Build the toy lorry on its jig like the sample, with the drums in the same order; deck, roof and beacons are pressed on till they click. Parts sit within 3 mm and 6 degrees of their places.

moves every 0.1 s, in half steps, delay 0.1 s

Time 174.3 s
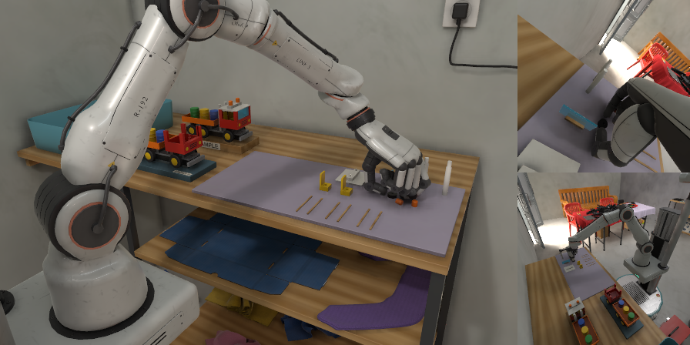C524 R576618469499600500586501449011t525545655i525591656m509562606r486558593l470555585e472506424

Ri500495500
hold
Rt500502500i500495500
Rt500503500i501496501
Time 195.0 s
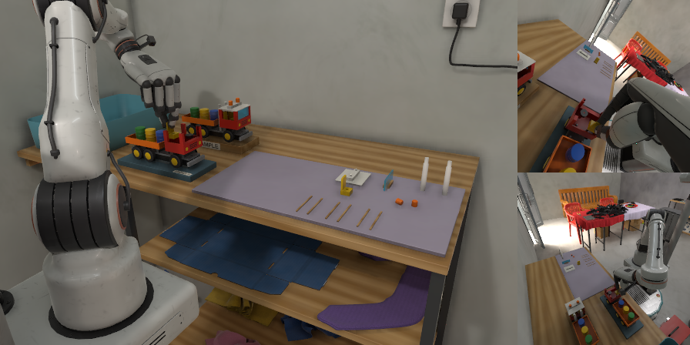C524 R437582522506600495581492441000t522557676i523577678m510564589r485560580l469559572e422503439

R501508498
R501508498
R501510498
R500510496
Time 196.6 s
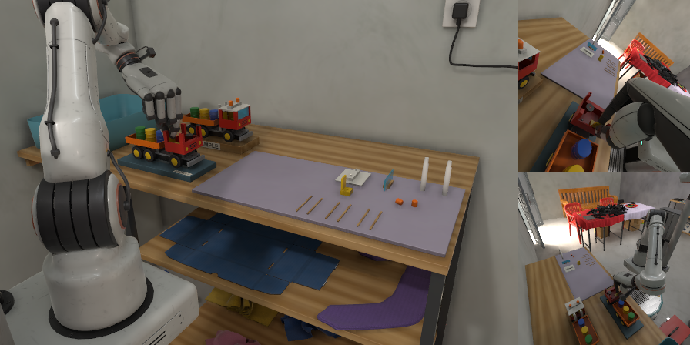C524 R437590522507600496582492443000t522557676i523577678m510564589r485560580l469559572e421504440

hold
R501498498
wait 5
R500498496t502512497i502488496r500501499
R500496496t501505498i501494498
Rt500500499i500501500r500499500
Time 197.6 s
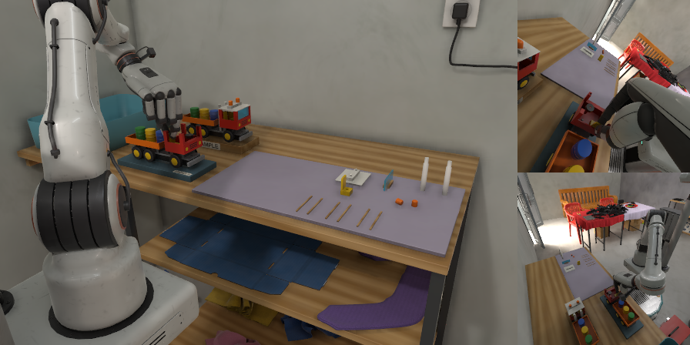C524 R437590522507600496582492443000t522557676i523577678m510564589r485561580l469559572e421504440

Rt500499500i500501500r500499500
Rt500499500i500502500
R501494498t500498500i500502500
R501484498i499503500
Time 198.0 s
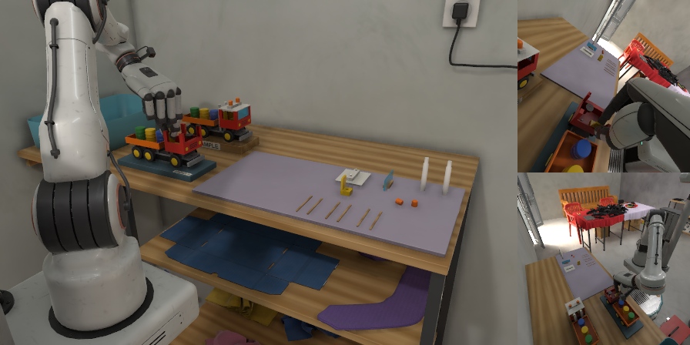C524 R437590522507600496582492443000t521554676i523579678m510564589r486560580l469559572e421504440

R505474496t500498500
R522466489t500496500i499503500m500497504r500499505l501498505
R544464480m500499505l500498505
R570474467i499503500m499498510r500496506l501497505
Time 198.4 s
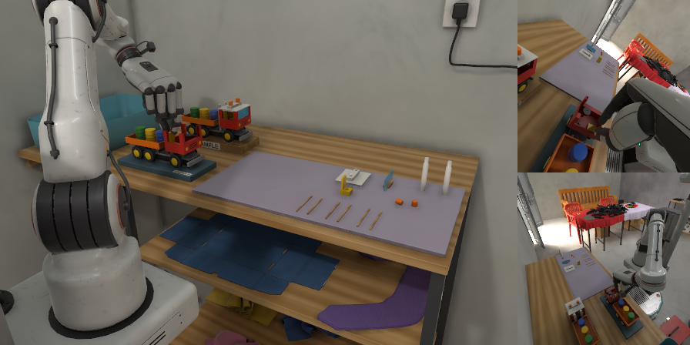C524 R439585521507600496582492443000t521552676i523582678m510564590r486560581l469558573e422503438

R587488460t500498501m499501507r500498507l501499506
R595498457m499500504r500499506l501500505
R596504455m500500503r500501505l500500504
R596508455m500500503r500500503l500500503
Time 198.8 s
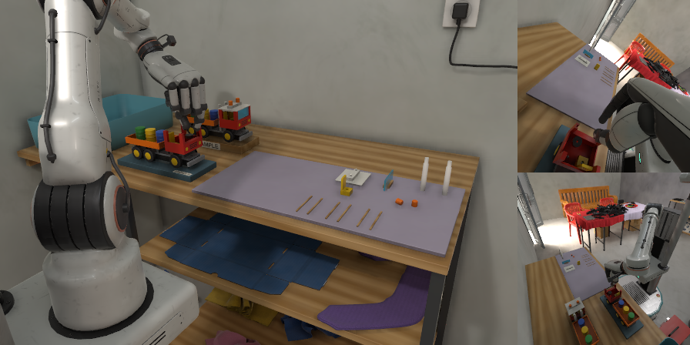C524 R456582513506600496582493443004t521549677i522585678m509562599r486557590l470556581e428497429

R598508455m500500503r500500503
R598508455501502498500m500500503
R597508454m500500503
R598508455l501499501
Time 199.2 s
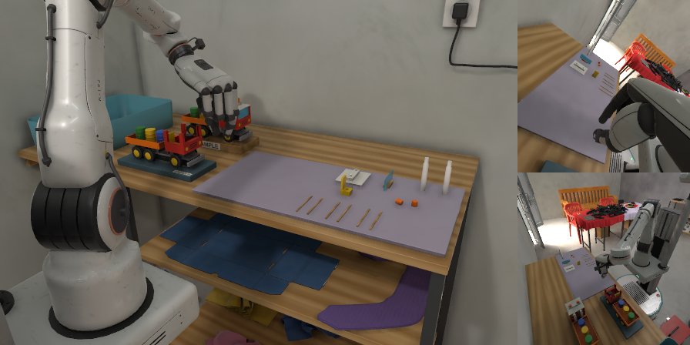C524 R477584504505600496582494443004t521548677i522585678m509562603r486557594l469556584e433494422

R598508455
R596508455498502499500m500500501
R596508455
R596508455
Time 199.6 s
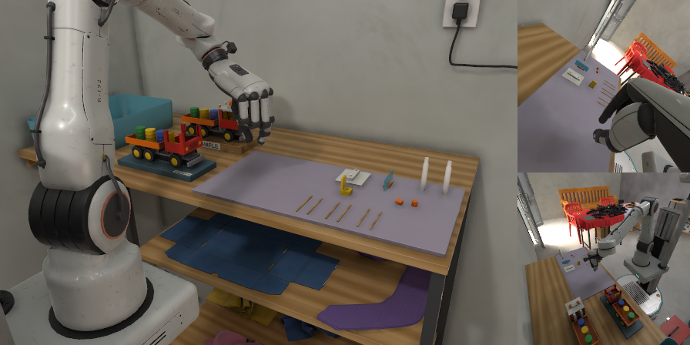C524 R498586495504600496581494442004t521548677i522585678m509562605r486557594l470555585e438493417

R598506455
R596506455
R596508455
R598512456
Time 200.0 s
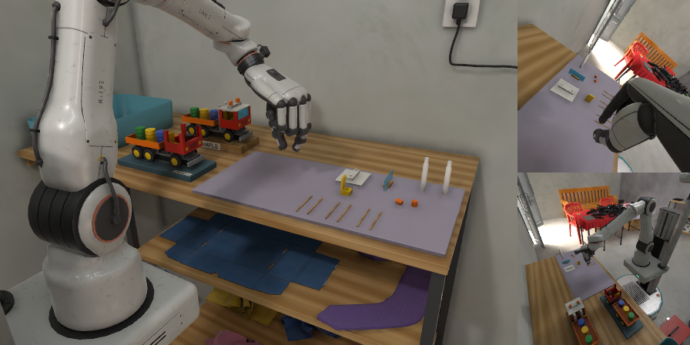C524 R519588485504600496581495442004t521548677i522585678m509562605r486557594l470555585e442493415

R597516458499502497500
R588526461
R574536467
R544538480
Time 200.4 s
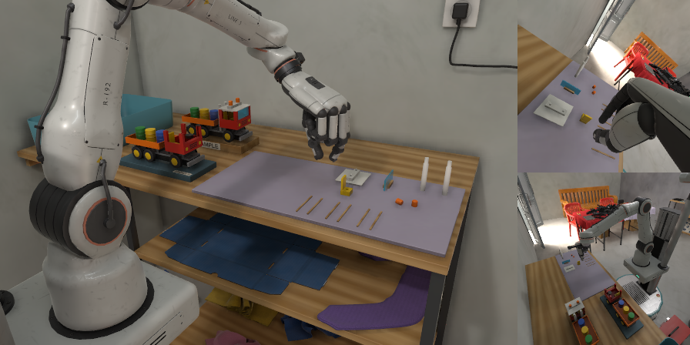C524 R540592476503600496581495441004t521548677i522585678m509562605r486557594l470555585e449495416

R518532491
R504520497
hold
hold
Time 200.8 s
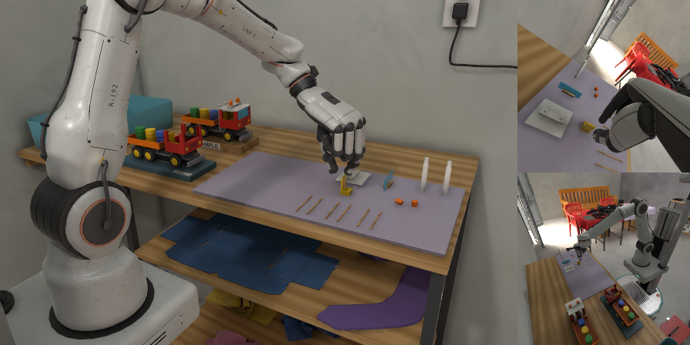C524 R546599474504600495581494441004t521548677i522585678m509562605r486557594l470555585e452496418

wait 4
R498498499
hold
hold
hold
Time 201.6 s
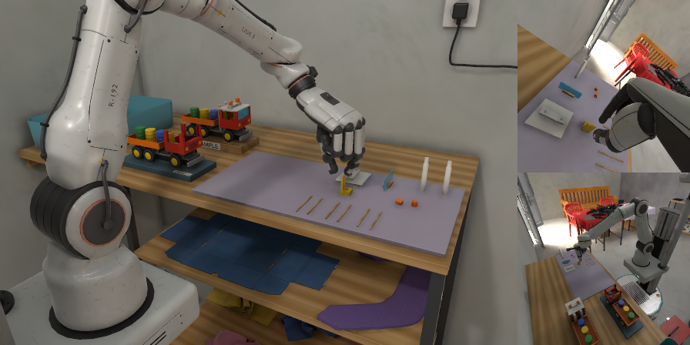C524 R546599474505600495581493441004t521548677i522585678m509562605r486557594l470555585e452496418

R505504503
R508508506502502501500
R508516506
R507522504
R504520500
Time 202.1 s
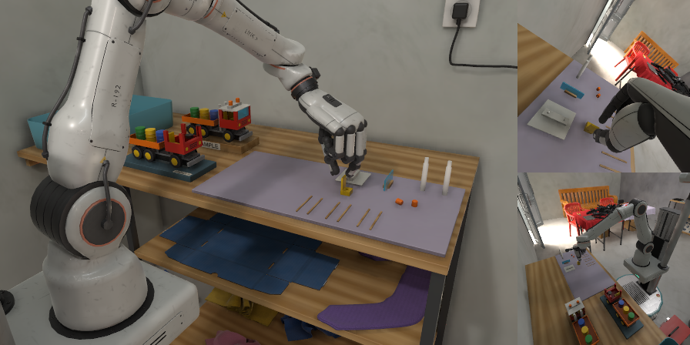C524 R547601475504600496580494441004t521548677i522585678m509562605r486557594l470555585e454497420

R501514498t500504500i500499501
R498508499t500506500i500496501
R498504499
Rt500505500i501493500
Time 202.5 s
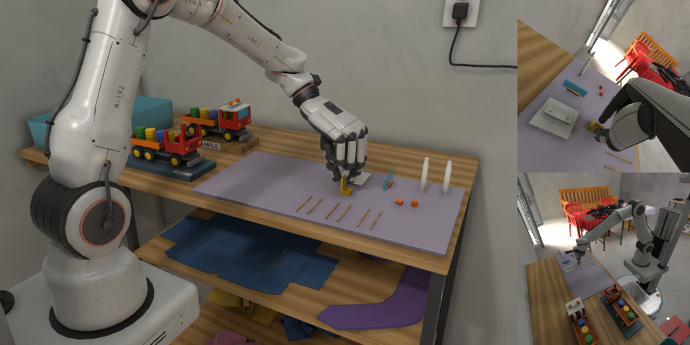C524 R548605475504600496580494441000t521551677i522584679m509562605r486557594l470555585e455498422

Rt500505500i501493500
Rt500505500i501493500
Rt501503499i501494498r500500499
Rt501509496i502489495m500500496r500501496l500501497
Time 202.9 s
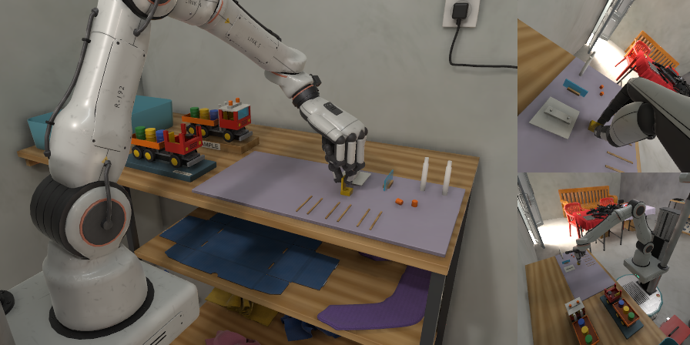C524 R548605475504600496580494441000t521556677i523579680m509562605r486557594l470555585e455498422

Rt502516494i503487494m500499495r500500496l501500496
Rt501518493i502487494r500500496l501501496
Rt501517494i502484494m500500495r500500496l501501496
R498492499t501515495m500500495r500500496
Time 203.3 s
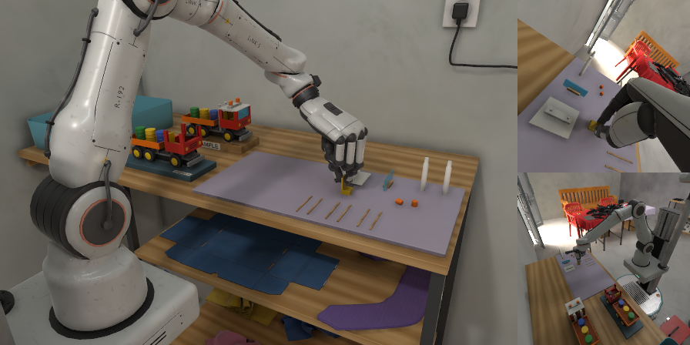C524 R548605475504600496580494440000t522557676i524577678m509561601r486557590l470556581e455498422

R496484498r500501496l501501497
R485480503i503483494m500500496r500501496l500501497
R466486509t502515495m500500496r500501496l500501497
R441494518
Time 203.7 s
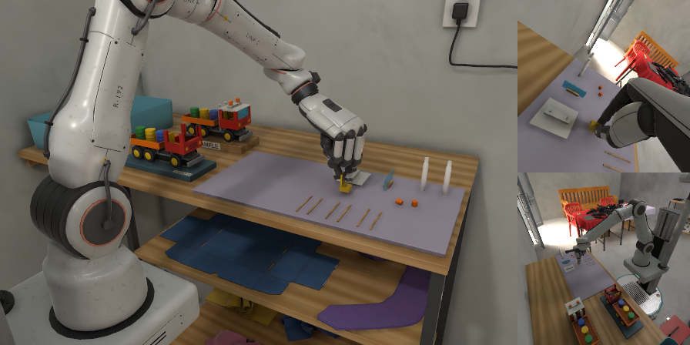C524 R546603476504600496580494440000t521557676i523577679m509562596r486558585l470557577e454497421

R419498525m500501496r499501496l500501497
R405498531
R397500532
R399496533499502502500m500501498r500502499l500501499
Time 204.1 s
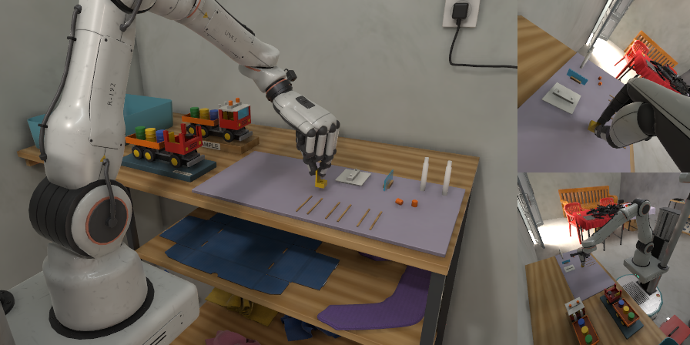C524 R530602481505600496580494441000t521557676i523577679m509563591r486559581l469559573e448495420

R400494535
R401488538
R405482538
R408472542
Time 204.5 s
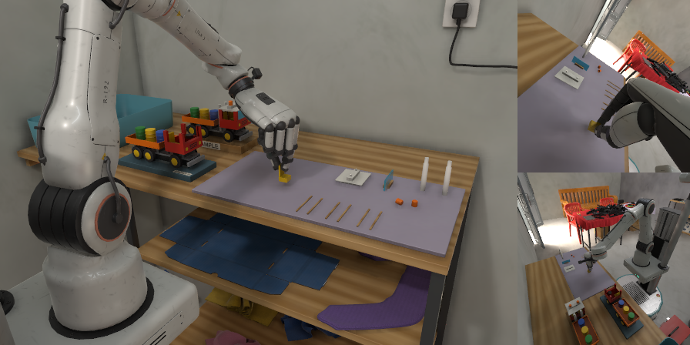C524 R509601489506600495580492440000t521557676i523577679m509564589r486560580l469560573e441495420

R410466543
R412460546500500504500
R418454549
R422448549
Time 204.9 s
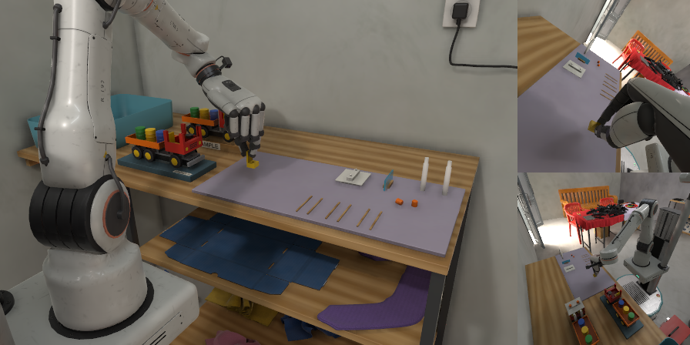C524 R489594498506600495579493440000t521557676i523577679m509564589r486560580l469560573e437495422

R422446549
R422446549498500504500
R424446550
R424448550
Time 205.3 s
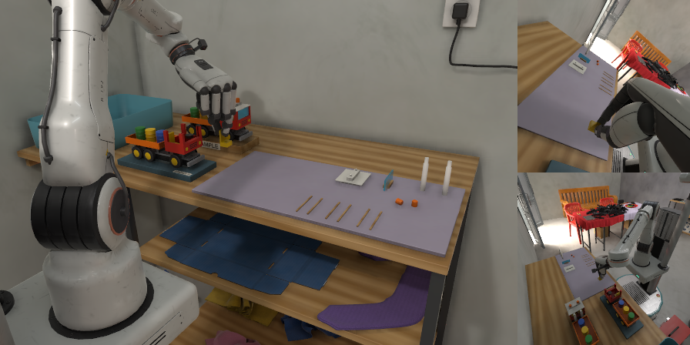C524 R472582509505600494579493440000t521557676i523577679m509564589r486560580l469560573e433497428

R422448549
R421454551
R420462553
R428480546
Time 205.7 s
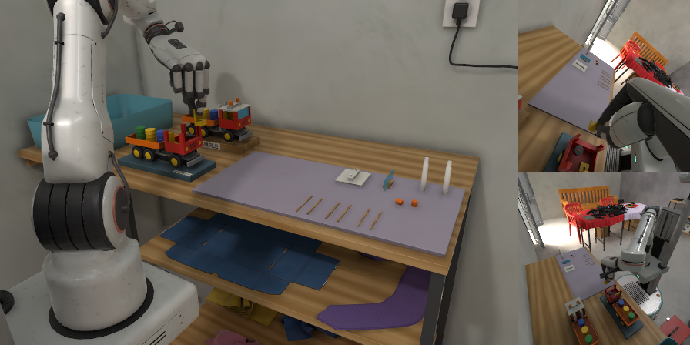C524 R455572520505600494579492440000t521557676i523577679m509564589r486560580l469560573e428501437

R442502537
R465528524
R483550511
R495554502
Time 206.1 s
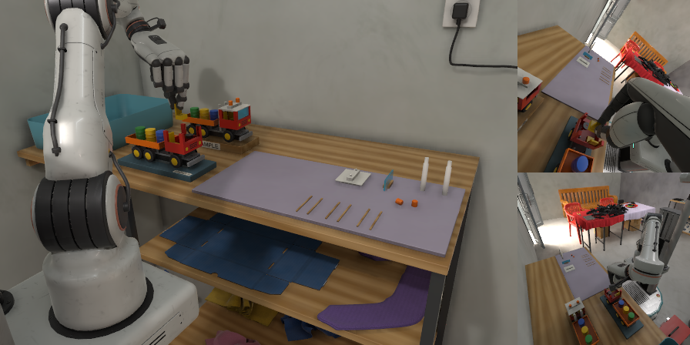C524 R442572529505600494579492440000t521557676i523577679m509564589r486560580l469560573e423508446

R498542499
R501524498
R501508498
Rt503515495r499501499
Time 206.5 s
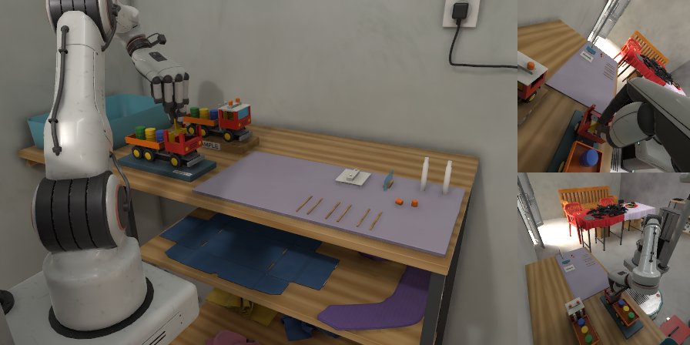C524 R441582529504600494579493440000t521557676i523577679m509564589r486560580l469560573e423509447

hold
hold
hold
R502498496
R503498495
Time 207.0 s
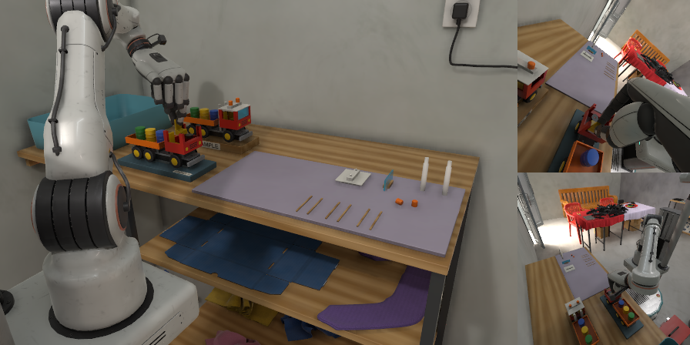C524 R441582529504600494580493440000t522557676i523577679m509564589r485561579l469560572e423509447

hold
hold
hold
R501500498500502500500
R500502500
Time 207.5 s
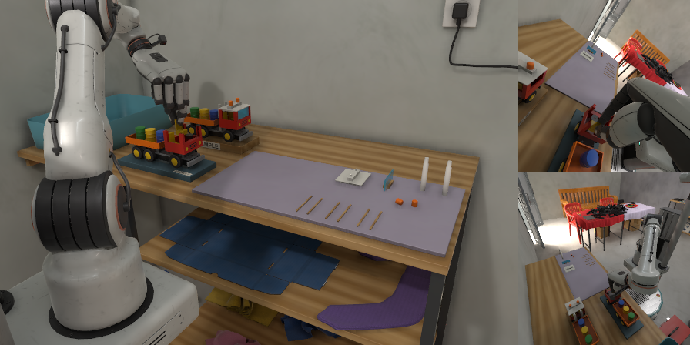C524 R442582529504600494580493440000t522557676i523577679m509564589r485561579l469560572e423508446

R500504500
R501508498
R501510498
R501510498
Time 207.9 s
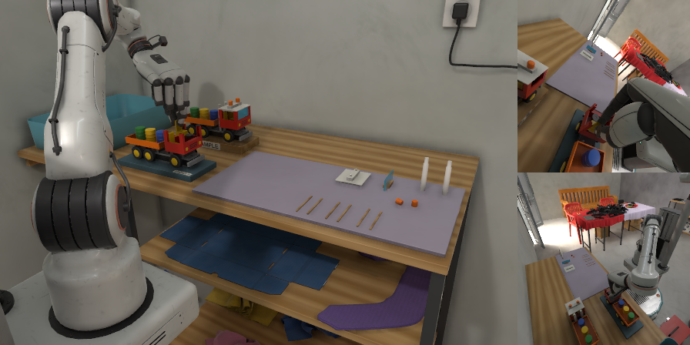C524 R442583529504600494579493439000t522557676i523577679m509564589r485561579l469560572e423509447

R501508498
R502508496
R500508496
R499506497
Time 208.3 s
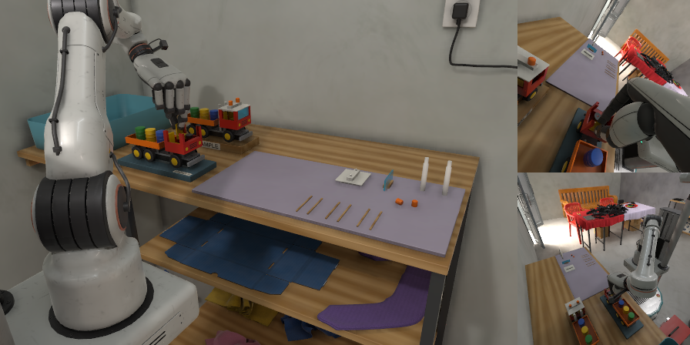C524 R442586530504600494579493439000t522557676i523577679m509564589r485561579l469560572e423509448

R501504498
R501506498
R502506496
R499506497500498500500
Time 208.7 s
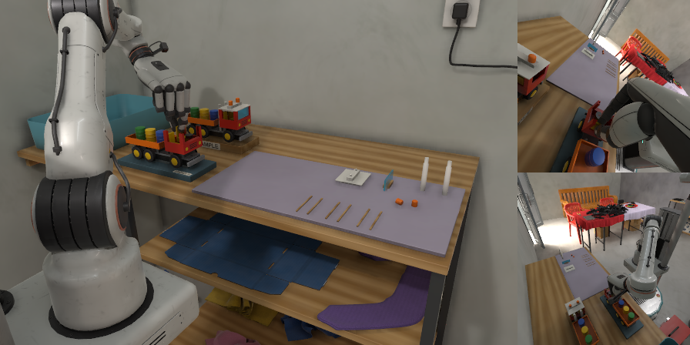C524 R442588530504600494579493439000t522557676i523577679m509564589r485561579l469560572e423509448

R499504497500496500500
R499504497500494500500
R499504497
R499502497
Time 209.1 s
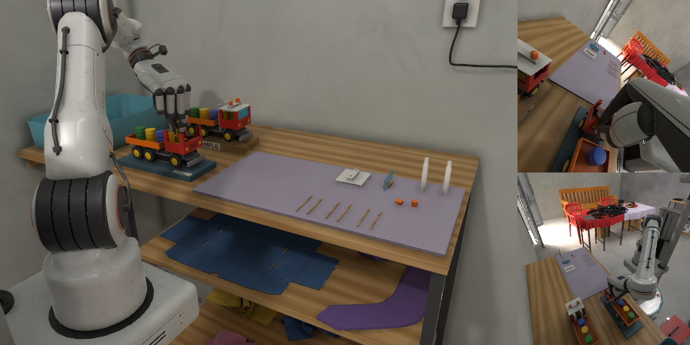C524 R441589529504600494581493441000t522557676i523577679m509564589r485561579l469560572e423509448

R501502498
hold
hold
R499496497t502511497i502488496
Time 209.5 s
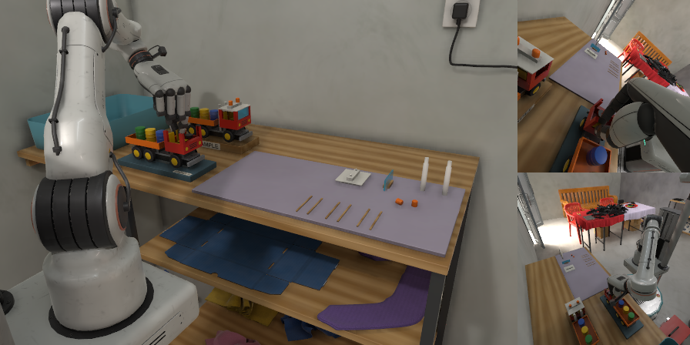C524 R441590530504600494581493442000t522557676i523577679m509564589r485561579l469560572e423509448

Rt501504499i501496499
Rt500499500i500501500
Rt500499500i500501500
R501496498t500498500i499502500
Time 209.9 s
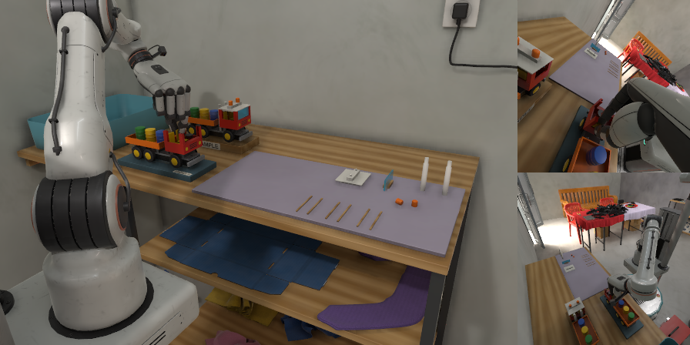C524 R441590530504600494581493442000t522556677i523578679m509564589r485561579l469560572e423509448

R502494496t500498500
R502484496t500495499i499505499m500499502r500499502l500499502
R505472496t500498500i500502500m500500503
R518460491t500496500i499505500m500498510r500497509l501497507
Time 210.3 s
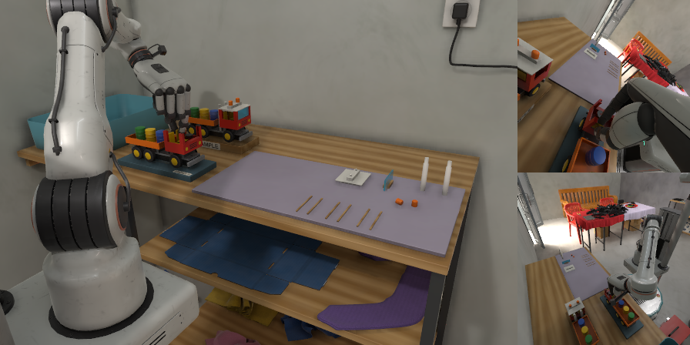C524 R441588529504600494581493442000t521553676i523580679m509564590r485561580l468560573e423509447

R538454484i500503500m500500507r500499506l501499505
R565460475m500500504r500499504l501498507
R587476469m500500503r500500503l501499505
R598490464m499500503l501498504
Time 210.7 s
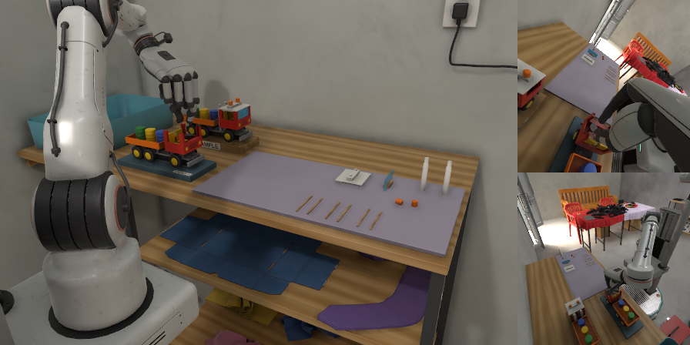C524 R449580527504600494581493442003t521549676i523584678m509563598r486558587l469557579e426505443

R602498461r500500503l501500502
R602504461m500500503r500500503l501500502
R602508461m500500503r500500503
R604508462m500500503
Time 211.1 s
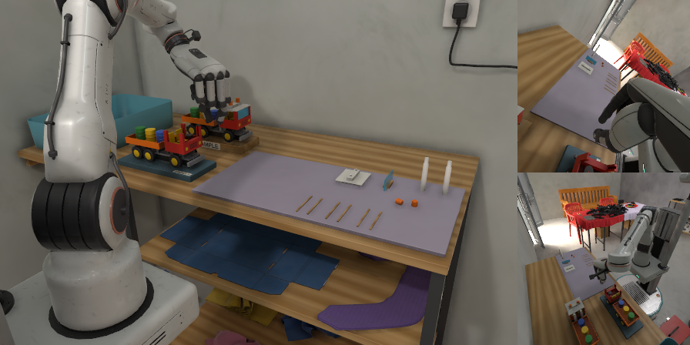C524 R471579519503600494581494442003t521549676i523585678m509562601r486558591l470556584e433501436

R601508463m500500503r500499502
R605510460502502496500
R602508461
R604508462
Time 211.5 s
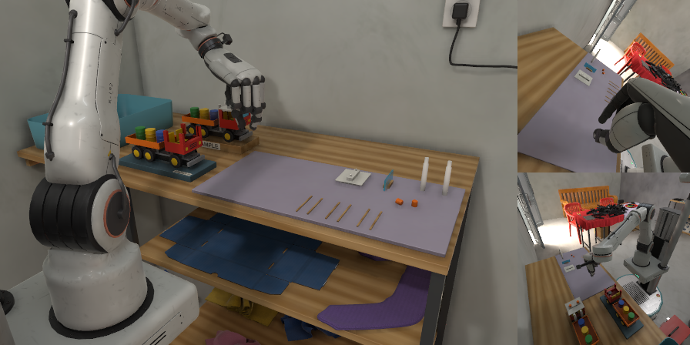C524 R494582512503600494581494441003t521549676i523585678m509562605r486557594l470556585e439499431

R604510462
R605510460
R602508461
R601508463
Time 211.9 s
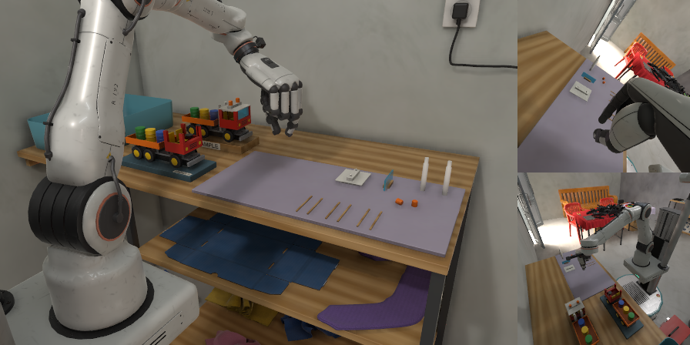C524 R516584504503600495581494441003t521549676i523585678m509562605r486557594l470556585e446499429

R601510463500500496500
R601510463
R601510463
R604512462
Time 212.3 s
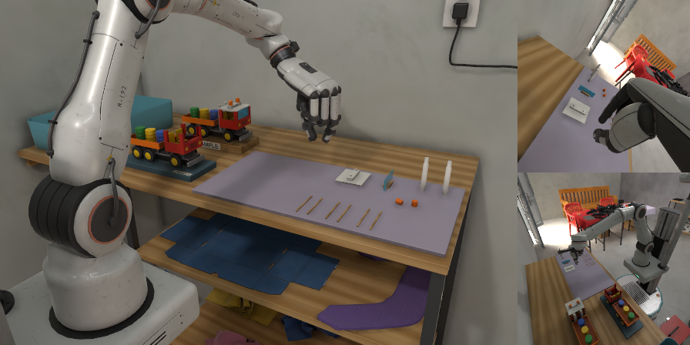C524 R538587496504600495581494441003t521549676i523585678m509562605r486557594l470556585e453500429

R603514464
R600518465
R597528465
R581540470
